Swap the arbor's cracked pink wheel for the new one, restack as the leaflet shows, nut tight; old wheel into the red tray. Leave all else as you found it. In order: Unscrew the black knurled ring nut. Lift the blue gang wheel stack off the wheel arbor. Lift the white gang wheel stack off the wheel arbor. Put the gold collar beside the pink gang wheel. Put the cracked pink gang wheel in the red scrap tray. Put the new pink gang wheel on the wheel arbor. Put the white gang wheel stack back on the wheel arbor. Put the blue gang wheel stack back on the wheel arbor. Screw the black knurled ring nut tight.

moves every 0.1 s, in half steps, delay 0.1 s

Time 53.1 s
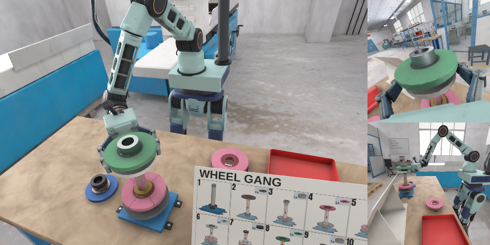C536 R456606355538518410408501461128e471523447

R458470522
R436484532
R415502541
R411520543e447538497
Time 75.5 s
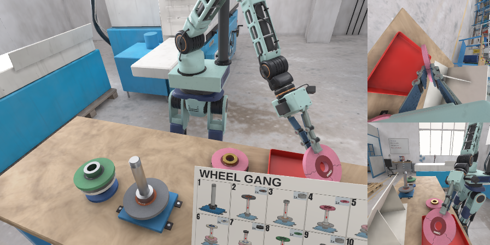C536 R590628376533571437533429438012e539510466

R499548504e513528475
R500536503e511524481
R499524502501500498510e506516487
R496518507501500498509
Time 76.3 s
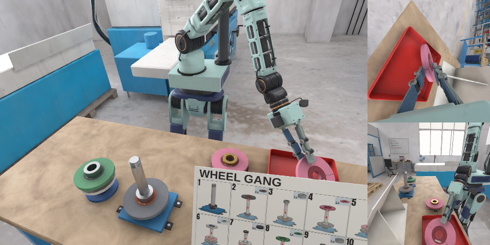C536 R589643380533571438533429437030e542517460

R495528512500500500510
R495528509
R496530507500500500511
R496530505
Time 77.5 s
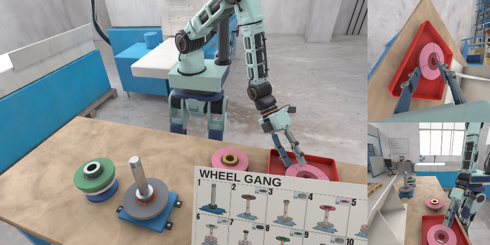C536 R585653388533570437533429438056e544521456

R487458510499504502508
R477468515493514499500
R467480524486522498500e535490543
R446486533482528500500e543498542
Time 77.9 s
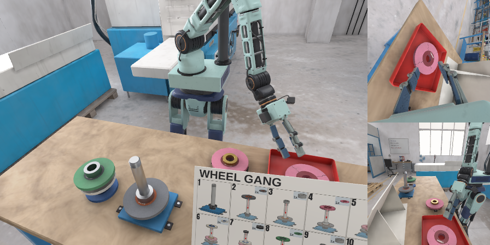C536 R583645390532570436531428438061e542514462

R430488543479530500500e541504535
R419494547479532500500e542514525
R417502548479534500500e545526517
R426506550480534499500e552536515
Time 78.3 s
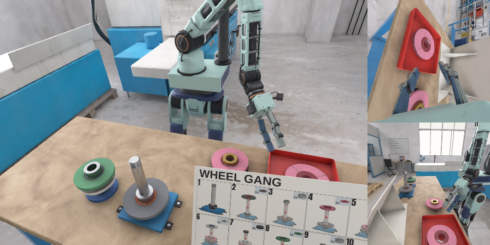C536 R570642398518560422518420443064e550515470

R433508551480532499500
R440510552479532500500
R448514553479534500500
R454518555479534500500
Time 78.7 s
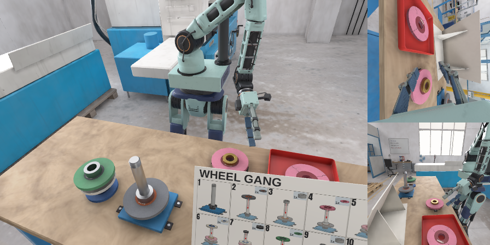C536 R553644410496546411503411454064e561523472

R461520556479532500500
R468522554479530500500
R476522547482528500500
R485518537487522500500
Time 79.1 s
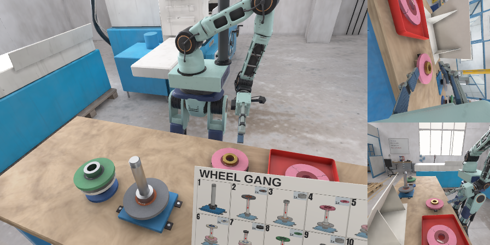C536 R545647420478534409495406466064e573538476

R491512523493514499500
R495508512
R499504504499502502500
hold
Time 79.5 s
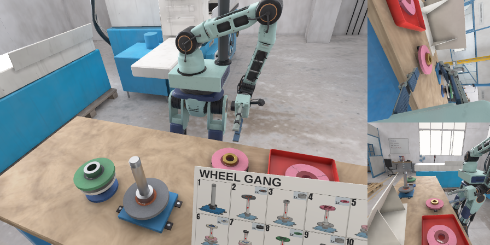C536 R542650427465526410490404476064e577545477

hold
hold
R495506488
R489512475
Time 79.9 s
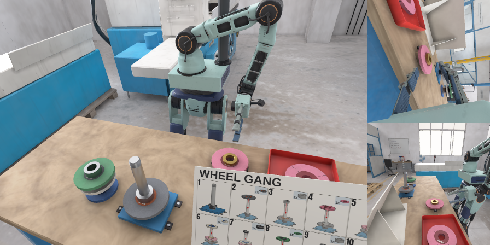C536 R542650427465526410491403476064e578546478

R486520464
R482522459
R482518459
R484510463
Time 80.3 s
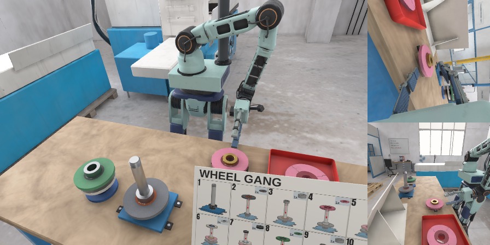C536 R539653421464525410491403476064e577550473

R486504470
R489500475
R494500485
hold
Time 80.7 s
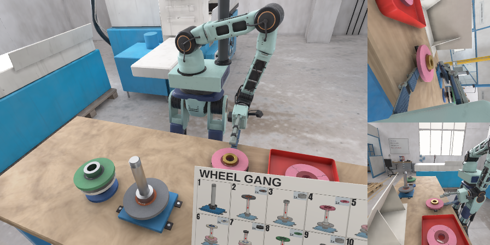C536 R536655413464526410491403476064e575551469

hold
R502500501500500500460
R500500500500500500460
R500500500500500500460
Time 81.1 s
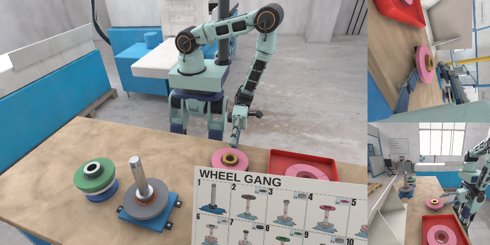C536 R536656413465526410491403476064e575551469

R498498499500500500460
R498498499498500499461
hold
R500500500500500500500
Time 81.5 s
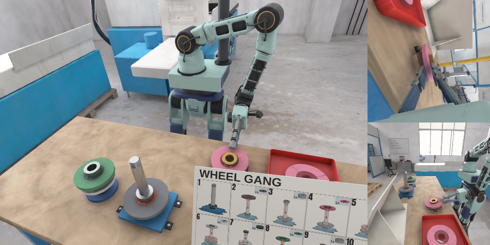C536 R536656413465526410491403476018e575551469

hold
R500498500
R500486500
R500470500500502500500e494468510
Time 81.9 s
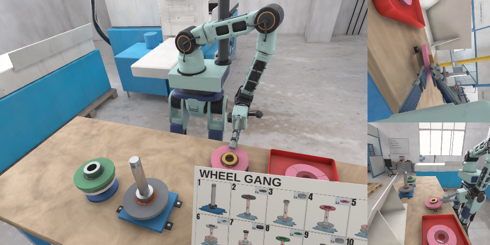C536 R536655413465525410491403477013e575551469

R493448496495506503500e493460515
R485432487490508505500
R471418475490506505500
R460414466490506505500
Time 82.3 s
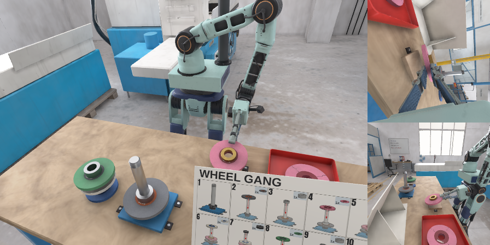C536 R534646411461525411491403477013e572541471

R454412461490506505500
R451412459490506505500
R451414459490506505500
R450414457489508504500
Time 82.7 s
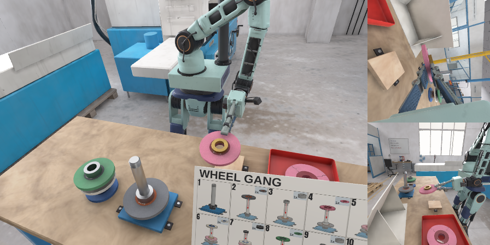C536 R525628403458521412492402481013e562526470

R448418456490506505500
R445420456489506507500
R437424457489508507500
R431432458488508505500
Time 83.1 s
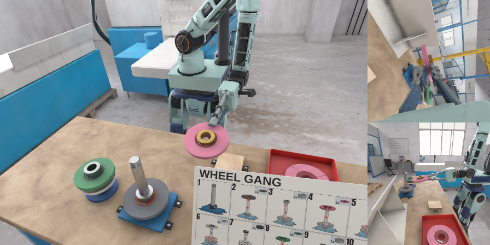C536 R514610393453515413494401486013e550513471

R424444457488508505500
R417454456489508507500e476498479
R410472458490508505500
R405486461489508507500
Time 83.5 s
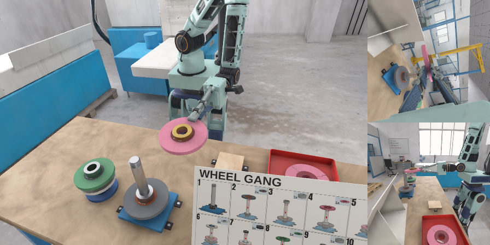C536 R497598383448508415496400492013e541509469

R401502466489508507500
R405514470490508505500
R413524473492506504500
R427530478493506505500
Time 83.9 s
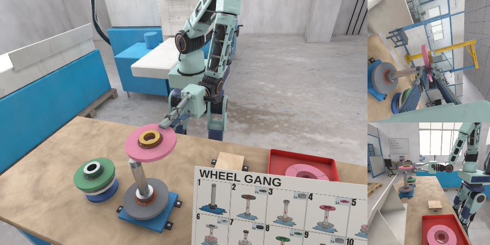C536 R476598375443502418499400498013e536515458

R453530487495504503500
R480528493496502502500e506544468
R494516498
R500504500
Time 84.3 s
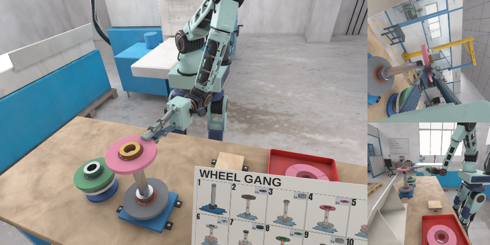C536 R465605372441499419500400501013e534524448

hold
hold
R502498501496500502500
hold
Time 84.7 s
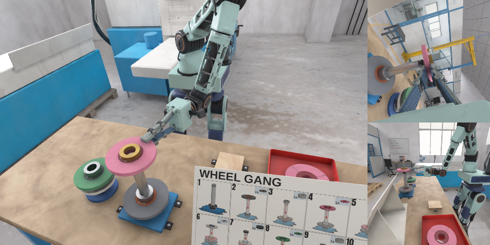C536 R465605372441499420500400501013e535525447

R500498500
R500498500497500503500
hold
hold
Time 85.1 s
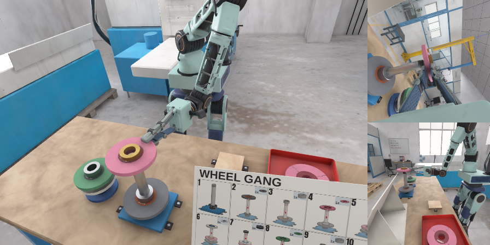C536 R465606372441499420500400501013e535525447

hold
hold
R500496500
R502494501
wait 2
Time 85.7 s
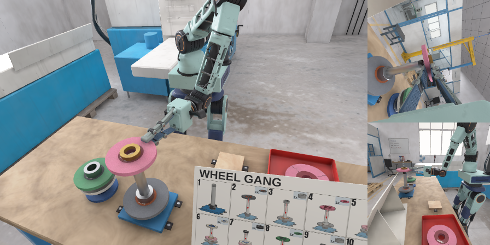C536 R465606372441499420501400501013e535525447

R499498502496500502500
hold
R500498500
R504502498497500503500
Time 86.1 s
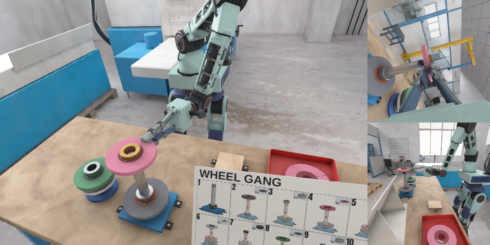C536 R465606372441498420500400502013e535526447

R506506500
R506508500
R504506501496500502500
R503504500
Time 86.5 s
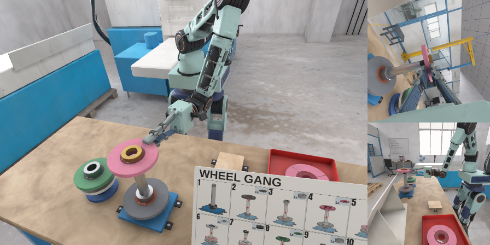C536 R466607372441498420501400502013e536527446

R500504500
R499504502
R499504502
R500504500
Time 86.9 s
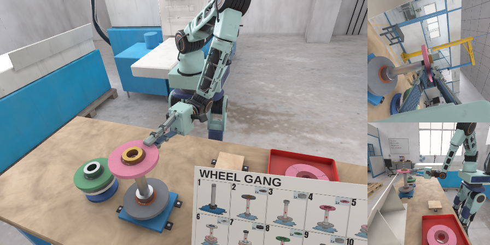C536 R466609372441497420501400503013e536529445

hold
hold
hold
R502508501497500503500
R502520501
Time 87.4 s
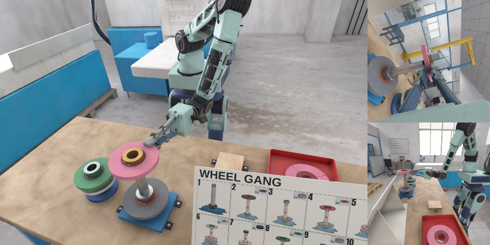C536 R466610371441497420501400503013e536530444

R500530500
R500532500
R500542500
R502554501
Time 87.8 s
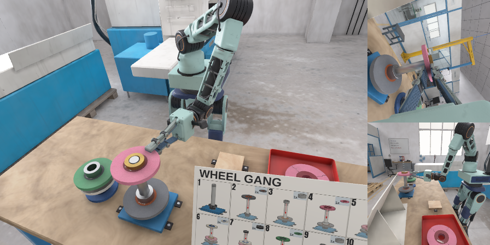C536 R466616371440497420502400503013e537536441

R502562501e508560475
R502562501e508562478
R502562501e507564480
R502562501e503562481
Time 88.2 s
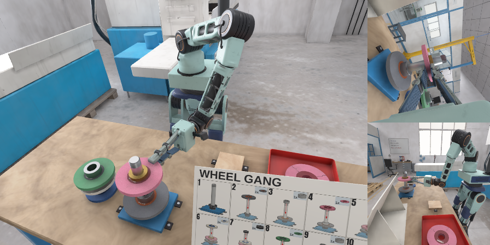C536 R466629372440497420502400503013e538549436

R502556501e502556486
R500548500e499548489
R502534501e501534493
R502522501501498498510e500520497
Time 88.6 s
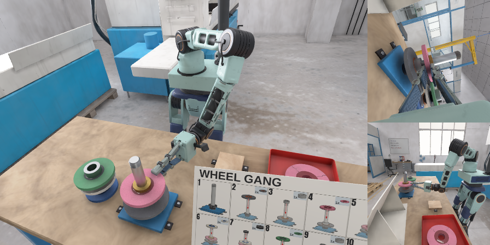C536 R466642371440497420502400503013e538561432

R503506500503498497506
R503502503503500497500
R510502513
R521504528
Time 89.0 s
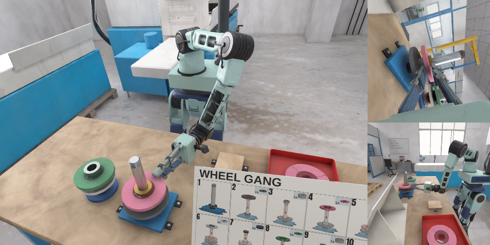C536 R466644372441499419500400502019e537562432

R529500540
R533496544501500498500
R538484535505504494500
R543466521509510489500
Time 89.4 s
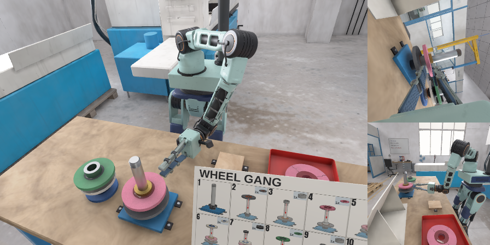C536 R471645378441500420499400501019e541561434

R549444510513516485500
R550432506517518480540
R523442509521520476540
R486466517520522473540
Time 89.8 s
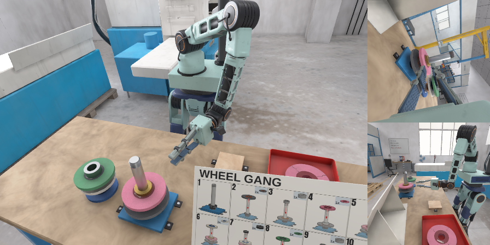C536 R482633383434514426488401492021e541537443

R442494525520524473540
R412512530522522474540
R398526534519518477540
R394534536515516482540
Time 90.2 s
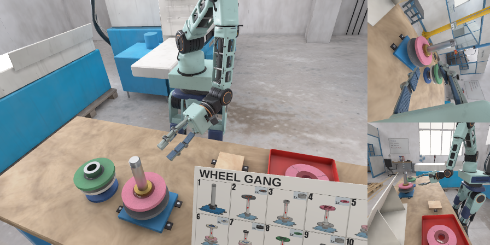C536 R475630387428536440469407482059e528518450

R398538537514514483540e442496485
R407536536513512485540e445498488
R442524525508508488540e464498493
R479508509502504494537e487498500
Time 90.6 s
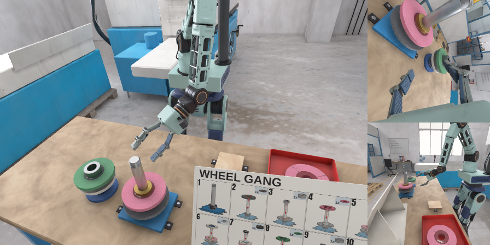C536 R450638395429554455453416475101e514516447

Re499498502
hold
hold
hold
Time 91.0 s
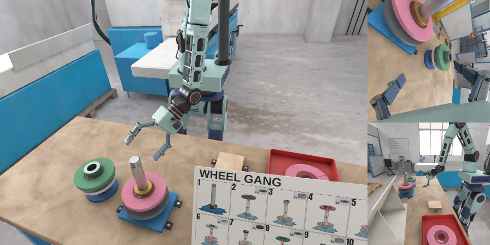C536 R448639396429556457450417475138e513516447

R501500498
hold
R501502498
hold
hold
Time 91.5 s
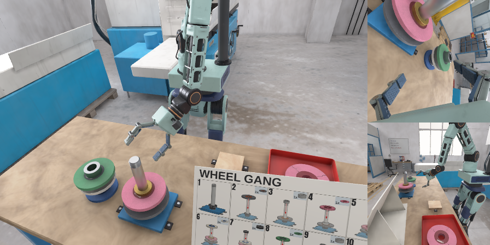C536 R448639396429556457450417475138e513516447

hold
R462518523508508491500
R430536543515514479500
R436534538510512464500
R469522524502506452500
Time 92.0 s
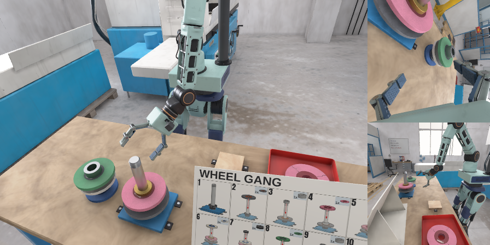C536 R443642399430560462446420474138e507516447

R490512518497502445500
R493510515495500444500
R494508513496500449500
R497508513495500454500
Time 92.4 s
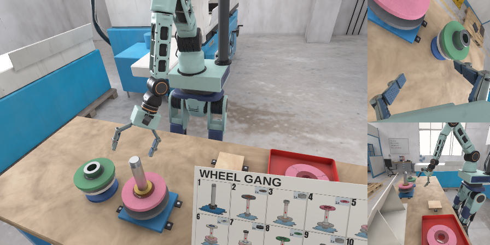C536 R436647404458584465418449475138e485507457

R499506510496500455500
R497504510496500455500
R498506509495500454500
R496504507493500450500
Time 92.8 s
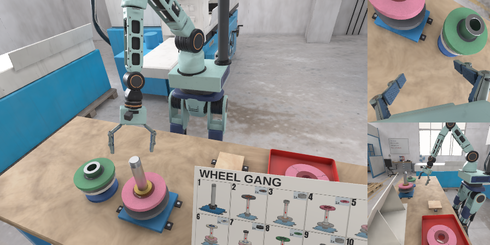C536 R436648407487592464405478477138e461507471

R494500510493500447500
R486494514488500453500
R476484519482498466500
R456460521474498481500
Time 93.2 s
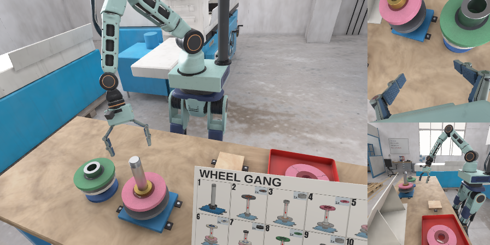C536 R434648410520589459403512478138e440515486

R436436520469498490500
R427420515468498494500
R428416507468498494500
R431426494464496493500e468536575
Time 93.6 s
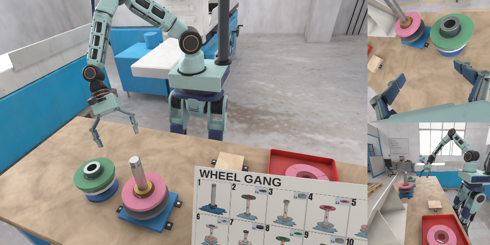C536 R421635414529576442405516473138e432518506

R430442483457496492500
R436480470454498493500
R451516456453498494500
R470556443455496494500
